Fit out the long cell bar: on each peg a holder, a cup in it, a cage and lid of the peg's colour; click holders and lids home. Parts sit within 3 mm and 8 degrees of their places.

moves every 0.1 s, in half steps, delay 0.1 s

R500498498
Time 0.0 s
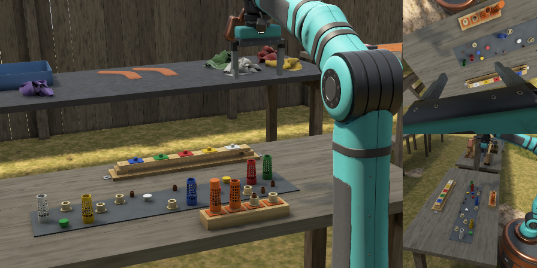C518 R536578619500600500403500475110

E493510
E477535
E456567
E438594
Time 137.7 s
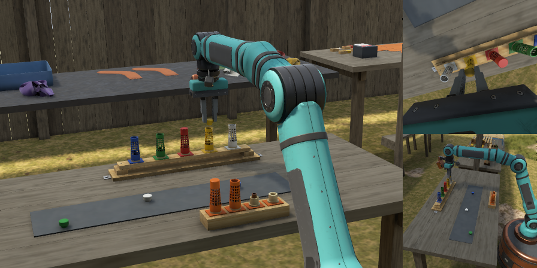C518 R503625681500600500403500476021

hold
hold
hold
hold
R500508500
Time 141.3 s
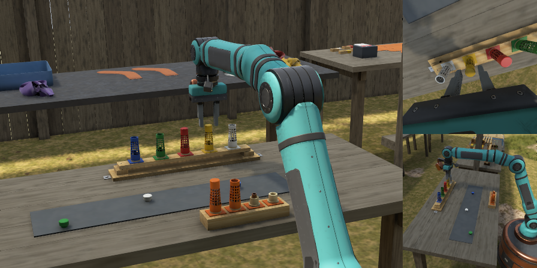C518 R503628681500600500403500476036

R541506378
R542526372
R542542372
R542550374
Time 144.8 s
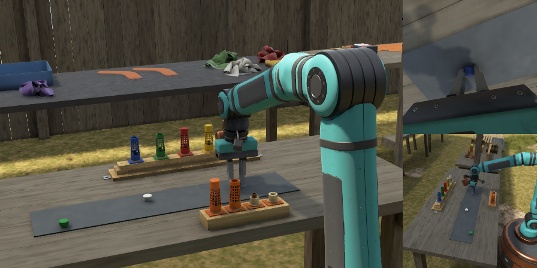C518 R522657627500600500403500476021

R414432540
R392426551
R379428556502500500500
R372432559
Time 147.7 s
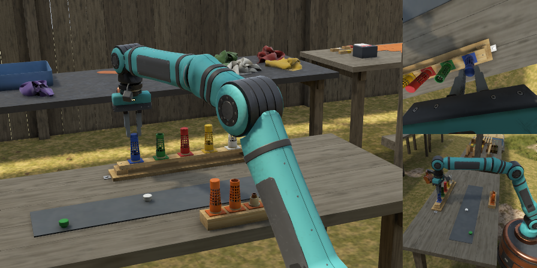C518 R446630663500600501403500476021

hold
hold
R500514500
R500500500
R500498500498500500500
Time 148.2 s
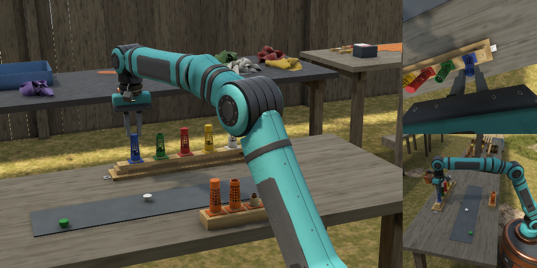C518 R446630663500600501403500476021

hold
hold
hold
hold
R502498499500500500515
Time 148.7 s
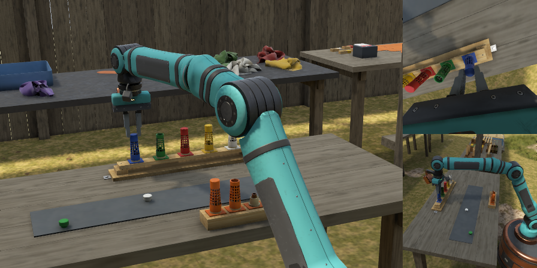C518 R446630663500600500403500476021

hold
hold
hold
hold
hold
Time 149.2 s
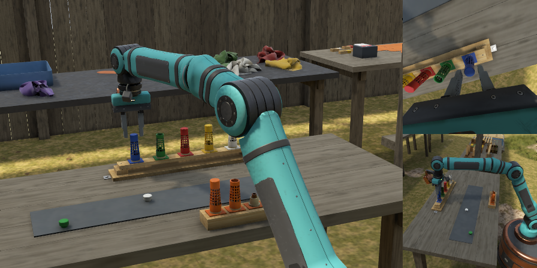C518 R446630663501600500403501476036

hold
hold
R502496499
R504494499
hold
hold
R502496499
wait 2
R496470483
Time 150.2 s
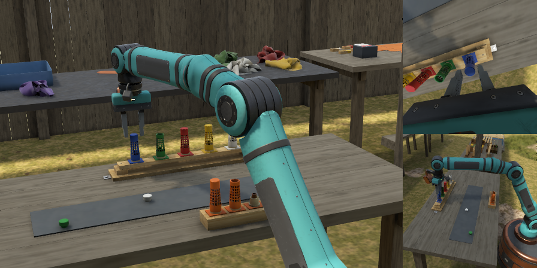C518 R446630664501600500403501476036

R490448465
R477446428
R464466398
R455494375
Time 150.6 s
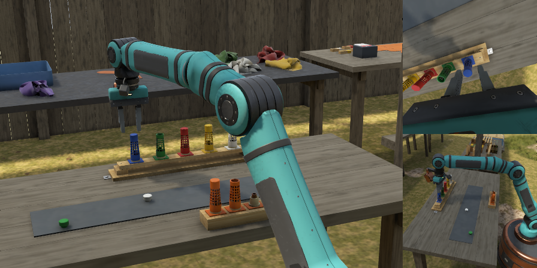C518 R444624658501600500403501476036

R451514366
R452524362
R452530362
R452534362
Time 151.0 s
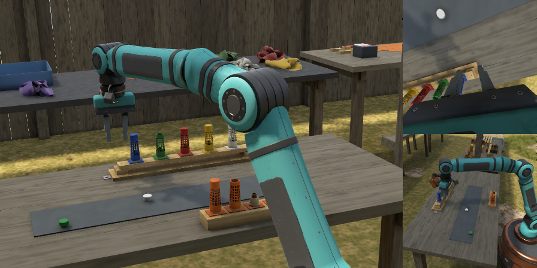C518 R436626638501600500403501476036

R452536362
R452538362
R452538362
R452538364
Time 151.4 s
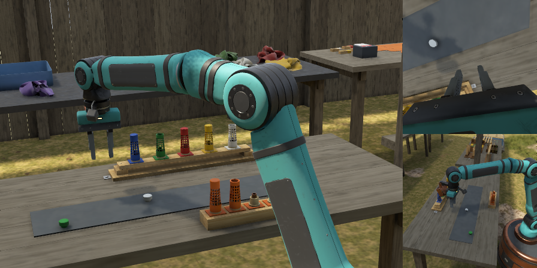C518 R429632617501600500403501476036

R452538364
R452540364
R454542365
R453544367
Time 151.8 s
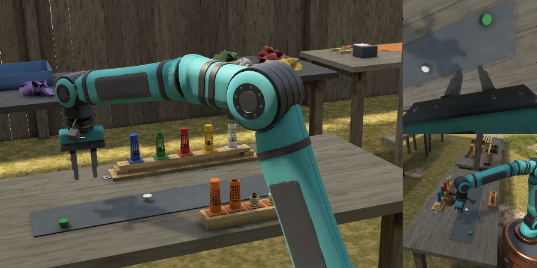C518 R421639597501600500403501476036

R454548369
R461552385
R470554408
R480542441
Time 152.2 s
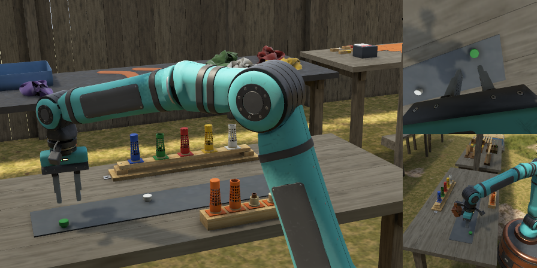C518 R414646578501600500403501476036

hold
hold
R501500494
hold
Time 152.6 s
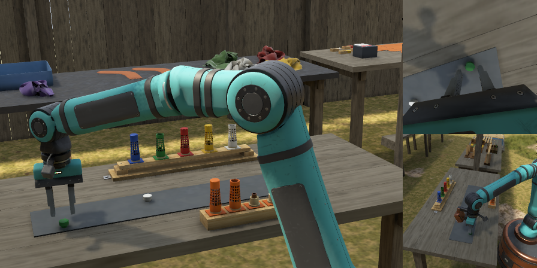C518 R412651572501600500403501476036

hold
R502512499
R502526499
R502534499
R502530499
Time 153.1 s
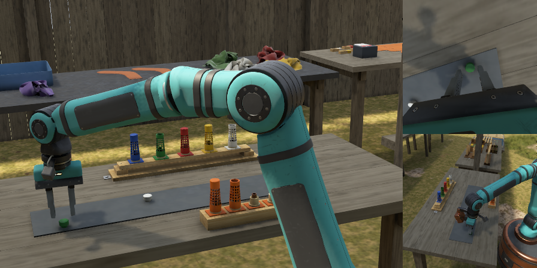C518 R412653572501600500403501476036

hold
hold
hold
R502498499500500502464
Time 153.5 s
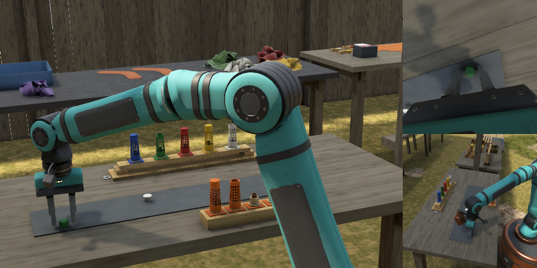C518 R412657572501600500403501476036

hold
hold
hold
hold
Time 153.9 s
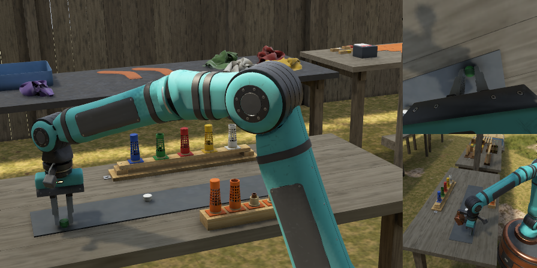C518 R412657572500600500403500476022

hold
R515478524
R529458550
R545444582
R558440599
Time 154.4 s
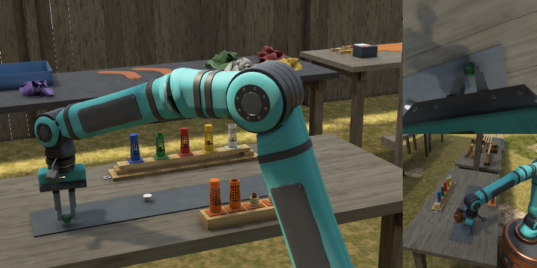C518 R414654576500600500403500476022

R565442611
R567446618
R569448620
R569450620
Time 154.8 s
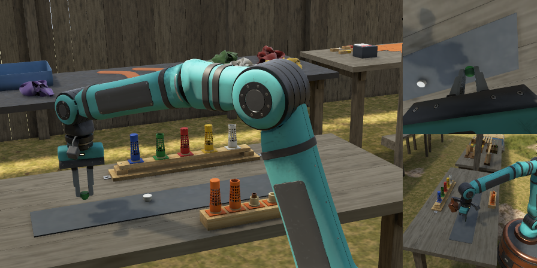C518 R423645593499600499403499476022

R569452620
R571454621
R570454623
R570456623
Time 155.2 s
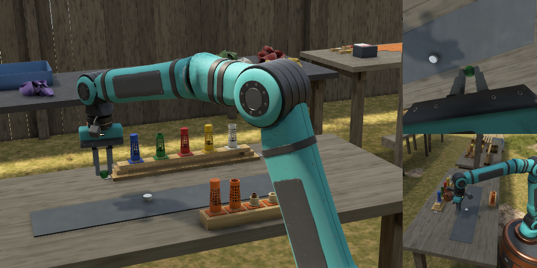C518 R433639612500600499403499476022

R570458623
R570460623
R572460623
R572460623
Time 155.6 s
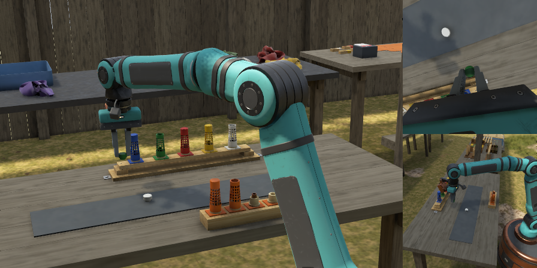C518 R444633630500600499403499476022

R572462625
R572464625
R572468625
R570472623
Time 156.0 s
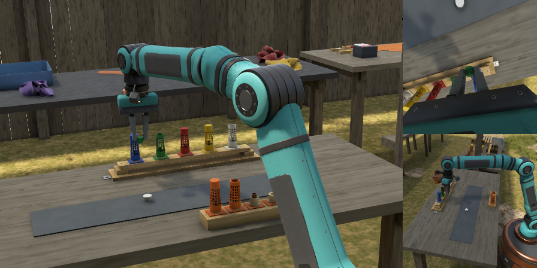C518 R454627650500600499403499476022

R564484613
R556494597
R539500566
R524500535
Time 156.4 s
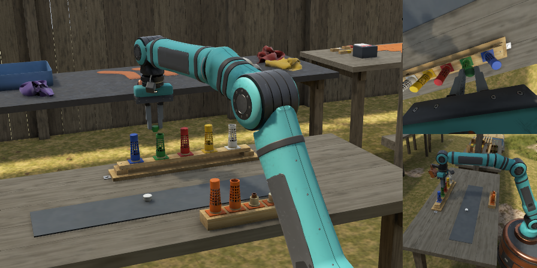C518 R463625667500600499403499476022

hold
hold
hold
hold
R502508500
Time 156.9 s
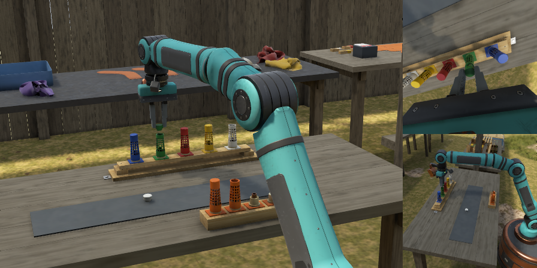C518 R465625670500600500403500476021

R504516501
R502526500
R502532499
R500536498
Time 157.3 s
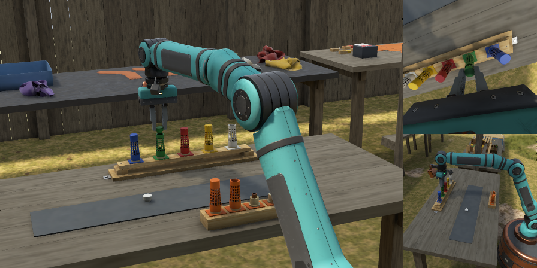C518 R465628670500600500403500476021

R502536499
R502528499
hold
hold
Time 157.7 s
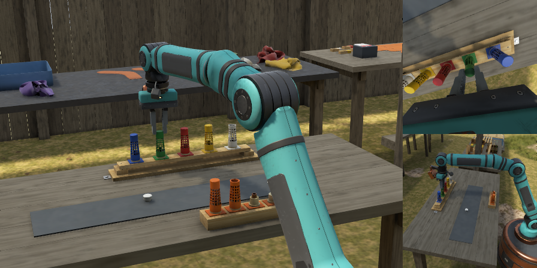C518 R465630670499600500403499476021

hold
R502512500
R502500500
R502496500500500498500
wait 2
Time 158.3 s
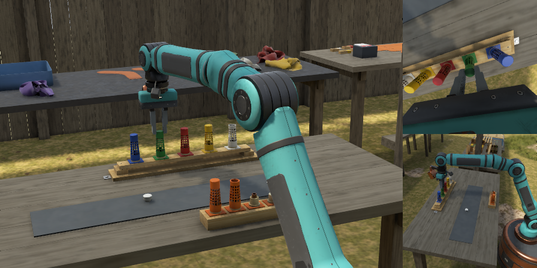C518 R465630670500600499403500476021

hold
R502496499500500500515
hold
hold
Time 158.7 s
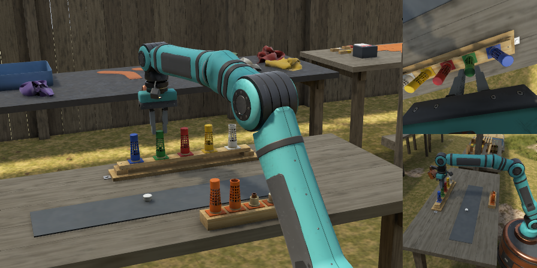C518 R465630670500600500403500476034

hold
hold
hold
R501470480
R499448456
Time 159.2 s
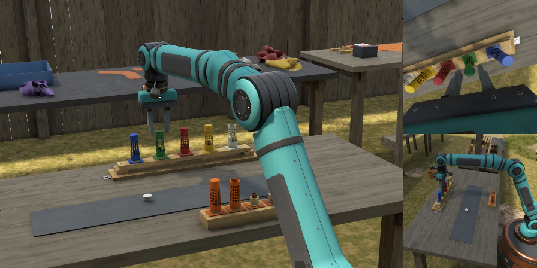C518 R465630670500600500403500476036

R496448417
R493468387
R492502366
R492524360
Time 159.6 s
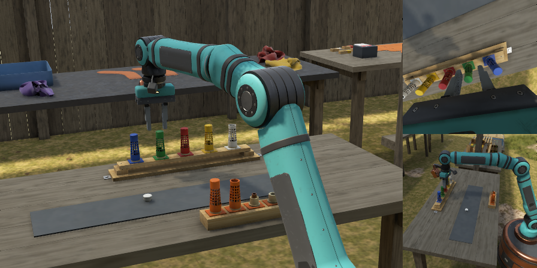C518 R464624658500600500403500475036

R492542358
R492554360
R491562362
R493568366
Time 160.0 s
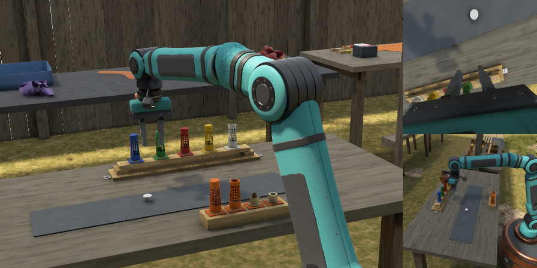C518 R462631637500600500403500476036

R492572368
R494578375
R495578389
R496574410
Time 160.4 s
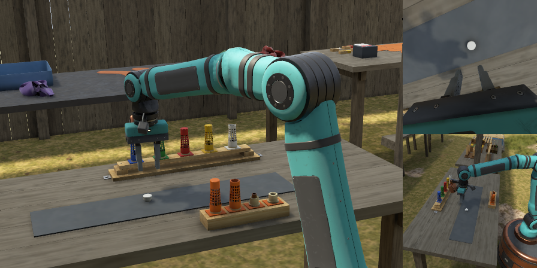C518 R461642617500600500403500476036

R498554442
hold
hold
hold
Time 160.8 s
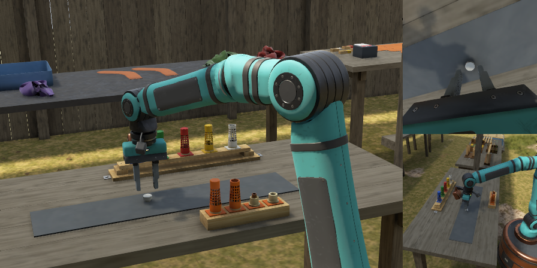C518 R460651608500600500403500475036

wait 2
R502512499
R502528499
R502534499
R502530499
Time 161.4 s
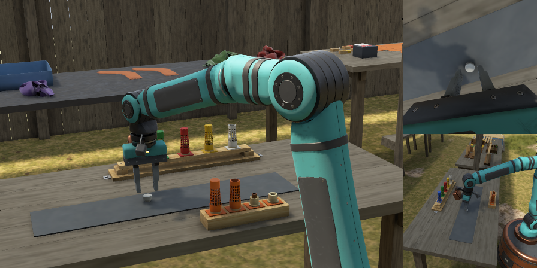C518 R460653608500600500403500476036

hold
hold
hold
R500498498502500500464
